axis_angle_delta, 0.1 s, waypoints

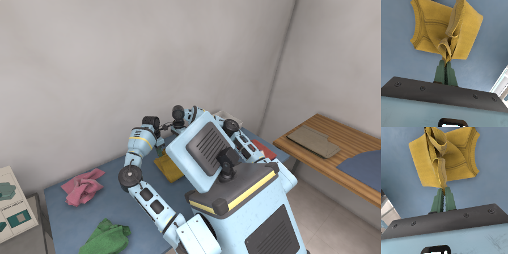R 581 -35 138, -16 8 -98, 99 2 -16, 6. L 582 101 134, -15 -9 -98, -99 1 15, 4. Base. Camera -176 475 911, 65 -50 -57, -60 -80 2

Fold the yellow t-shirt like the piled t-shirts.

right position: 3.6 -0.2 -3.0; rotation: -0.51 0.82 -0.28 0.7; gripper: 0.6
left position: 3.6 -0.2 -3.0; rotation: -0.10 0.97 -0.21 1.1; gripper: 0.0
base: 0.0 0.0 0.0
